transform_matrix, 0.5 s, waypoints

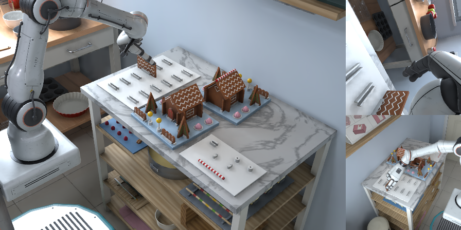R 668 151 108, 53 1 -84, -9 100 -4, 136, tips 21 -16 175, 34 149 177, 9 149 178, -14 58 93, -30 56 84. Base. Camera -323 -1167 1031, 54 59 -61, 74 -67 1
matrix: -0.840 -0.090 0.535 0.668 -0.098 0.995 0.012 0.151 -0.533 -0.042 -0.845 0.108; gripper: 0.136; thumb: 0.021 -0.016 0.175; index: 0.034 0.149 0.177; middle: 0.009 0.149 0.178; ring: -0.014 0.058 0.093; little: -0.030 0.056 0.084
base: 0.000 0.000 0.000

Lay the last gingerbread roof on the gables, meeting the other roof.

matrix: -0.837 -0.088 0.540 0.700 -0.095 0.995 0.015 0.150 -0.539 -0.039 -0.841 0.056; thumb: 0.021 -0.015 0.175; ring: -0.014 0.058 0.094; little: -0.031 0.056 0.084
